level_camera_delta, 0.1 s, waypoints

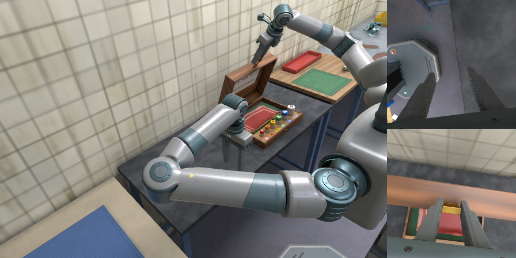R 271 575 1277, -30 89 34, 75 0 67, 32. L 94 745 737, 0 100 0, -67 0 75, 60. Base. Camera 933, -5 61 79, 100 8 0

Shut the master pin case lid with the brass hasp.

R528514467501500501490 L500500499500500500500 B501500500
